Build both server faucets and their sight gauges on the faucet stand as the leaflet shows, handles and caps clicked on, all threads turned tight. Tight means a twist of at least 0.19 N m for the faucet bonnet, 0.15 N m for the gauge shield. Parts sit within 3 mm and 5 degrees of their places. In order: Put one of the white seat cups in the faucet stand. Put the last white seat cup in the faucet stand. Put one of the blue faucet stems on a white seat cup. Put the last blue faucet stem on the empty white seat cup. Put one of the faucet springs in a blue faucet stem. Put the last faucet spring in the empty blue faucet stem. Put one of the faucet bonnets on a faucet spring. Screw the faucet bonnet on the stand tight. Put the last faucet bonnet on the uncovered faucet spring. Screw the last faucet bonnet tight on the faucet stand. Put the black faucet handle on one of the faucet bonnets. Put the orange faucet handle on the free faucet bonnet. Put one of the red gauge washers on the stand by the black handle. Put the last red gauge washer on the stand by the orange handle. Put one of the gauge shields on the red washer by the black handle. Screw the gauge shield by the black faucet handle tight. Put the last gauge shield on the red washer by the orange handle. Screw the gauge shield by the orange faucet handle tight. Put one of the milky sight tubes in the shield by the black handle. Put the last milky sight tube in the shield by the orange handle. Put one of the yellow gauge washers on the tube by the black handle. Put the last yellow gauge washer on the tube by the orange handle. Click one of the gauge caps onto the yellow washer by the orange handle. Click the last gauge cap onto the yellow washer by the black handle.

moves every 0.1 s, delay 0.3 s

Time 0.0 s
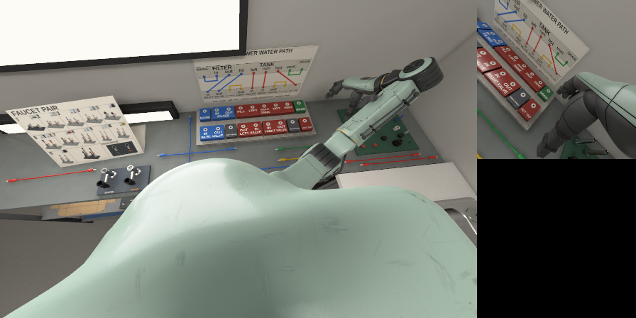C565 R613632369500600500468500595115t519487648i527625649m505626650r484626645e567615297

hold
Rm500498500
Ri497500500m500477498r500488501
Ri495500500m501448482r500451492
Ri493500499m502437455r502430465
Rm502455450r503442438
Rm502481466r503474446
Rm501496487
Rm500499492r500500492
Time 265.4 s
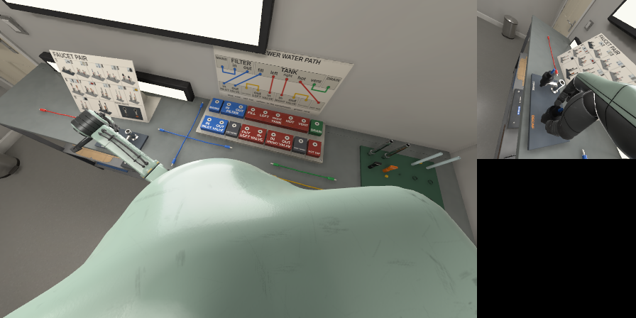C565 R362660346500600501431499572023t520528649i520585650m508554577r487552568e449641282

R501505500m500500503r500500504
R500502500m500501502
Rm500501502
hold
Rt500501500i500498500r500500501
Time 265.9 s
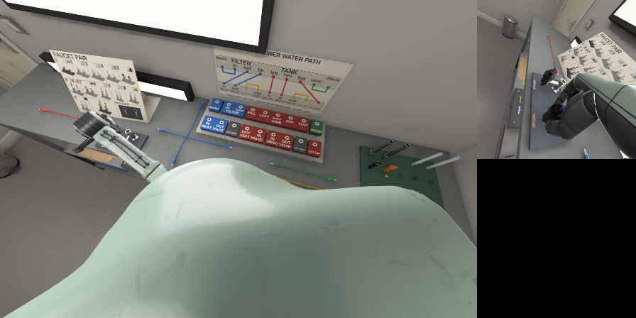C565 R362662346500600501431499572022t520528649i520585650m508552588r487548579e450641281

Rt500505500i500494500m500500501
Ri500494500
Rt500505500i500497500
Rt500502500i501496499
Rt500505499i501492498m500500497r500500497
Rm500499496r500500496
Rt500506498i501491498
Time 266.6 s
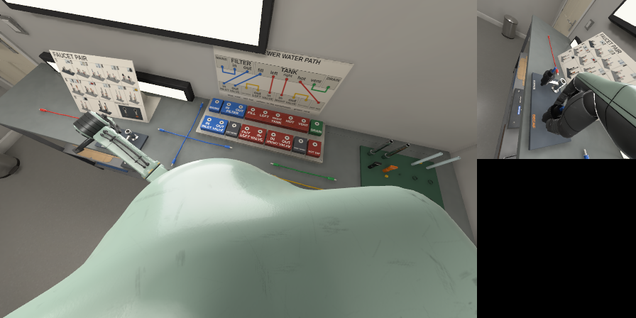C565 R362662346500600501431499572017t520531649i520582651m508552590r487549580e450641281

Rt500504499i501494499m500500496r500500496
Rm500500496
Rr500501497
Rm500501499
hold
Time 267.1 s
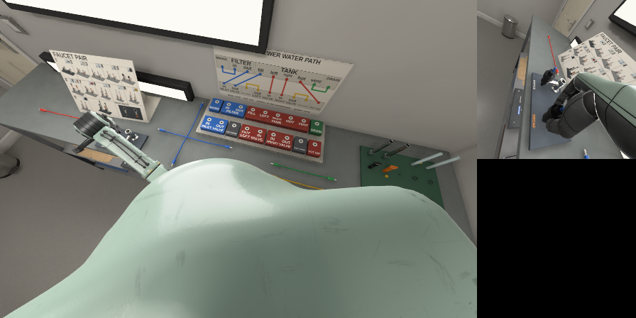C565 R362662346500600501431499572017t520531649i520581650m508552584r487549575e450641281

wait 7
Ri500496499m500500501r500500501
Rt500496500i500504500m500500503r500500502
Rt499495500i502505500m500500504r500500503
Rt492497500i508503500m500500504r500500503
Rt485503500i515497500r500500503
Rt481508500i518492500m500501502r500500503
Rt485511500i513490500m500501502
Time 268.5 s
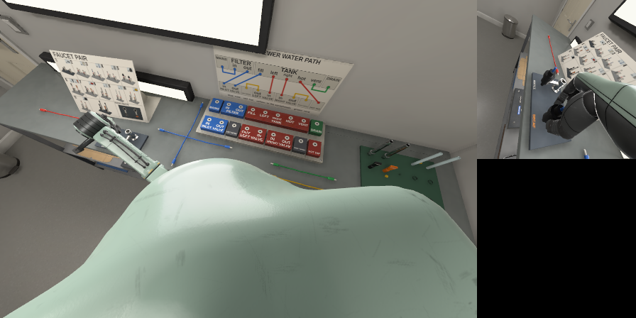C565 R362662346500600501431499572022t519528649i521585650m508553585r487549575e450641281

Rt494510500i505491500r500500502
Rt503509500i498491499m500500502
Rt507509500i495492499
Rt507505500r500500501
Rt507503500i496497499m500500501
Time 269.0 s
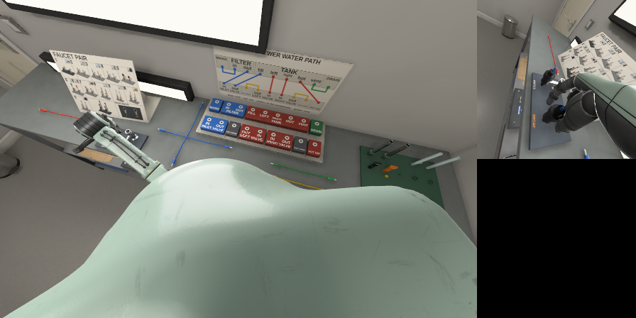C565 R362662346500600501431499572009t497537649i542576651m508554588r487549579e450641281

Rt508502500i495498499
R500500500t509502499i493499498
Rt511502499i492499498
Rt512502499i491499498
Rt513503499i491497499
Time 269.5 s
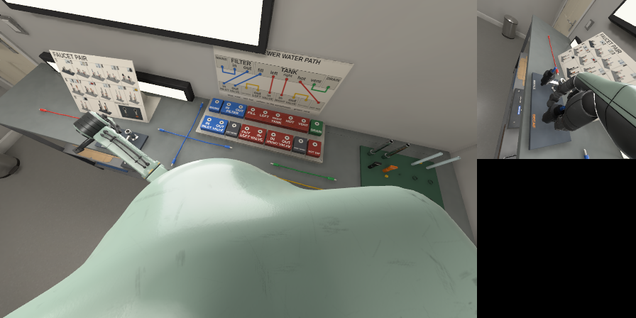C565 R362662346500600501431499572006t502538649i537573651m508554590r487549580e450641281

Rt512504499i492496499r500500501
Rt510506499i494495499m500500501
Rt505499500i496501500
Rt503496500i499503500
Rt501495500i500504500
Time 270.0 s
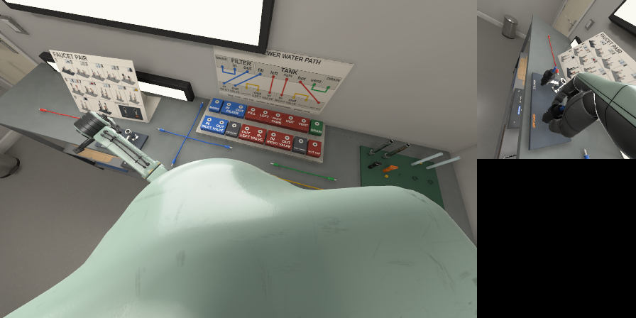C565 R362662346500600501431499572016t515532649i524581651m508554590r487549580e450641281

Rt496497500i505503500
Rt488501500i512499500
Rt481507500i517494500
Rt482510499i516490499
Rt491510499i509491499
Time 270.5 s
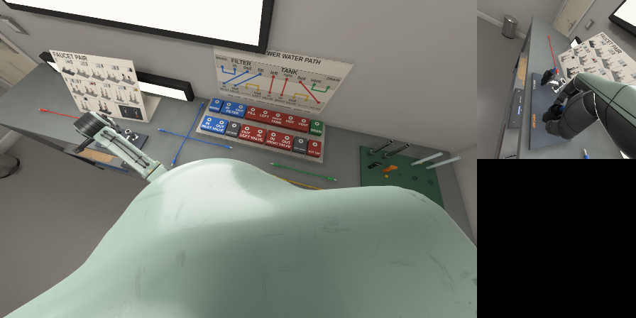C565 R362662346500600501431499572023t518527649i522585651m508554591r487549581e450641281

Rt500509500i501492499
Rt505509500i495492499
Rt506508500i494493499
Rt507504500i496496499
Rt508503500i496497499
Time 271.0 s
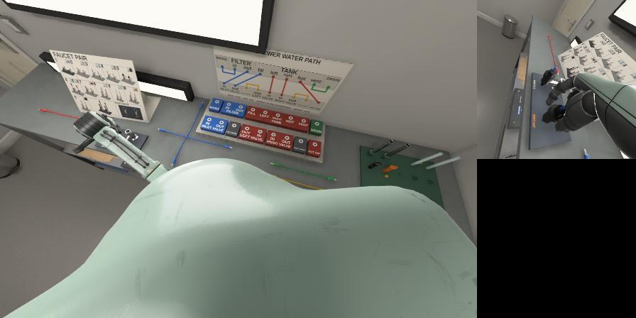C565 R362662346500600501431499572007t498538649i542574650m508554591r487549581e450641281

Rt509502500i494498499
Rt511502499i493499498
Rt512502499i492499499
Rt513503499i491498499
Rt512504499i491497499
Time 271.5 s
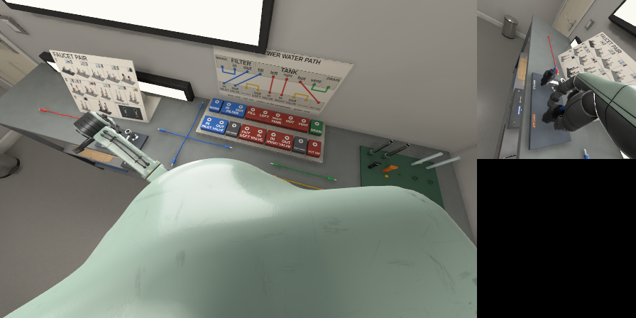C565 R362662346500600501431499572007t502537649i536574650m508554591r487549581e450641281

Rt511505498i493495498
Rt508506498i495494498
Rt504497500i498503500
Rt502495500i499505500
Rt499496500i502504500
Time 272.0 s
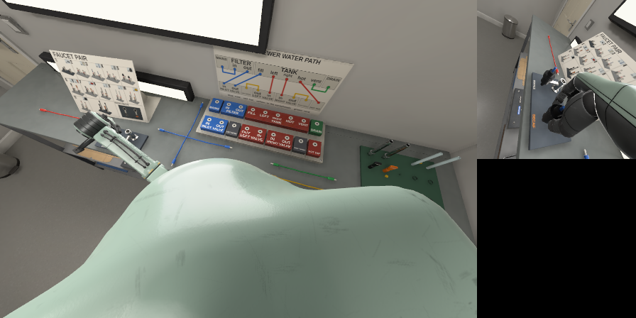C565 R362662346500600501431499572017t516531649i523581651m508554591r487549581e450641281

Rt491499500i509501500
Rt483504500i516496500
Rt481509500i518491500
Rt487510500i512490500
Rt496510499i503491499
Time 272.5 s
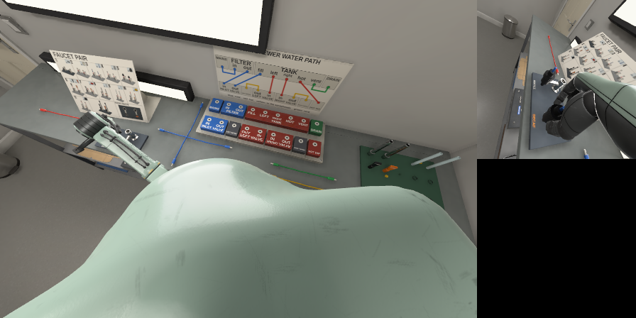C565 R362662346500600501431499572023t517527649i524585650m508554591r487549581e450641281

Rt504509500i497492499
Rt507508500i495492499
Rt507505500i496496499
Rt507504500i496497499
Rt508502500i495498499
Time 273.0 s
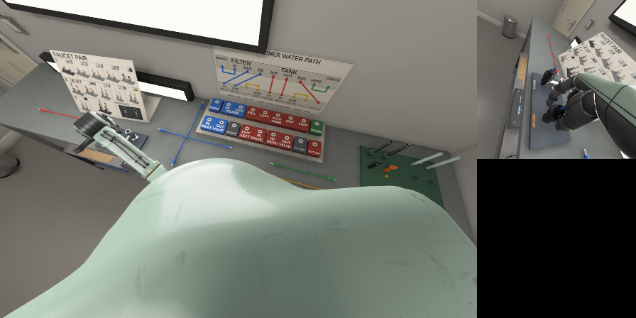C565 R362662346500600501431499572005t499539649i540572650m508554591r487549581e450641281

Rt510502500i493499499
Rt512501499i492499498
Rt513502499i491498498
Rt513503498i491497498
Rt512505499i492496499
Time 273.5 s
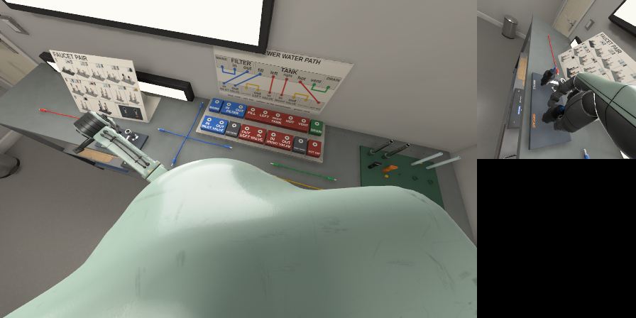C565 R362662346500600501431499572009t503536649i535575651m508554591r487549581e450641281

Rt509506499i494495499
Rt504499500i496501500
Rt502496500i499504500
Rt501495500i501504500
Rt495497500i506503500
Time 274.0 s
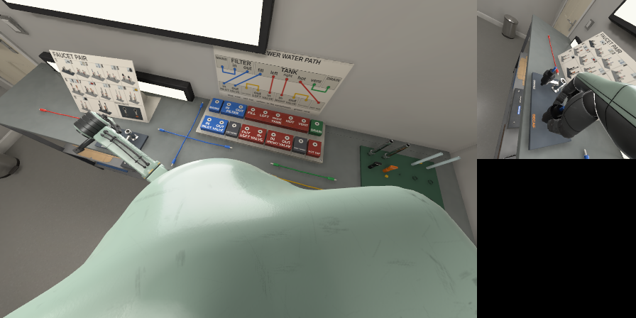C565 R362662346500600501431499572017t517531649i522581651m508554591r487549581e450641281

Rt486502500i513498500
Rt481508500i518493500
Rt483510500i515490500
Rt492510499i507491499
Rt501509500i499491499
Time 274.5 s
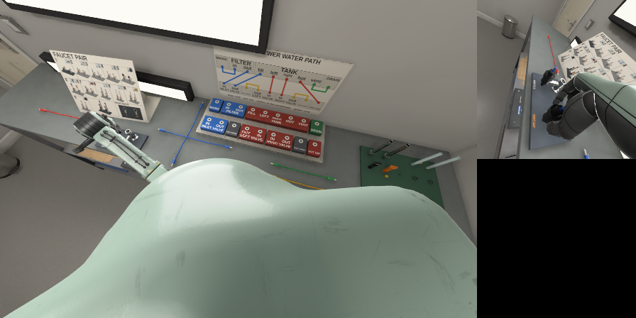C565 R362662346500600501431499572023t513527649i527585651m508554591r487549581e450641281

Rt506509500i495492499
Rt507505500i495494499
Rt507504500i496497499
Rt508502500i495497499
Rt509502500i494499499
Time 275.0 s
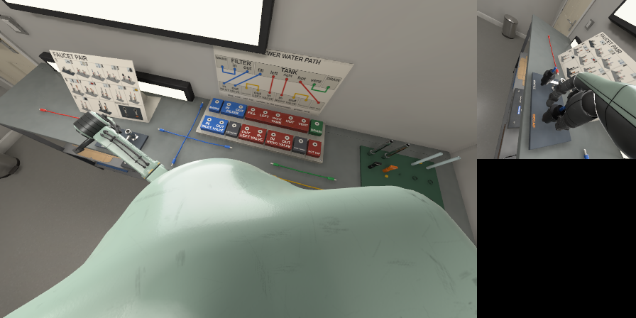C565 R362662346500600501431499572004t499539649i539572650m508554591r487549581e450641281

Rt511502499i493499498
Rt513502499i492499498
Rt513503499i491497499
Rt512504499i491496499
Rt511505499i493495499
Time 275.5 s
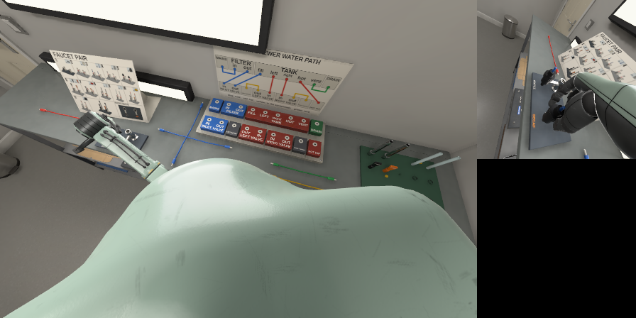C565 R362662346500600501431499572010t505536649i534577651m508554591r487549581e450641281

Rt506499500i496501500
Rt503497500i498503500
Rt501495499i499505499
Rt497496499i503503499
Rt490500500i511500500
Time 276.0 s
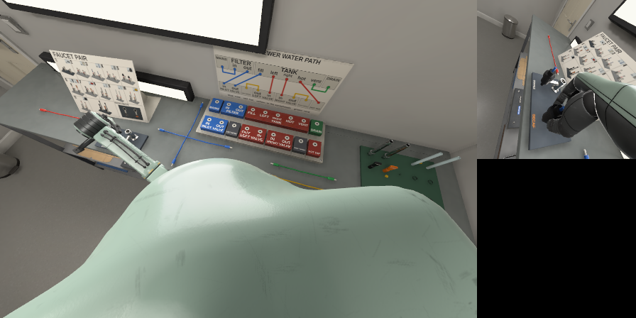C565 R362662346500600501431499572018t518531649i521582651m508554591r487549581e450641281

Rt483506500i517495500
Rt481510500i517491500
Rt488510500i510490500
Rt498509500i502491500
Rt505509500i496491499
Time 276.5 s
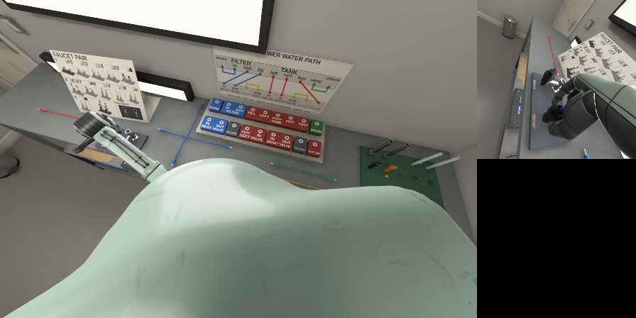C565 R362662346500600501431499572021t509528649i532584651m508554591r487549581e450641281

Rt507508500i495492499
Rt507504500i496496499
Rt508503500i496497499
Rt509502499i495498498
Rt510502499i493499498
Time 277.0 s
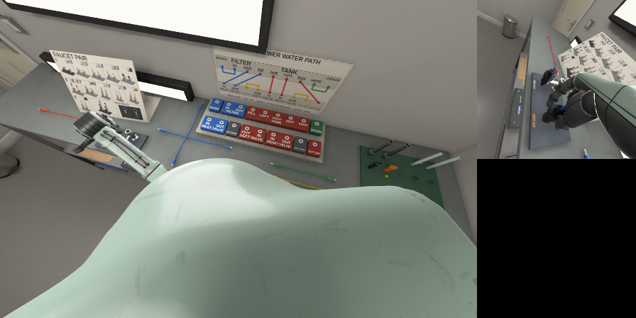C565 R362662346500600501431499572004t500540649i539572650m508554591r487549581e450641281

Rt511502499i491499498
Rt513502499i491498498
Rt513504499i491497499
Rt512505499i493495499
Rt509506499i494494499
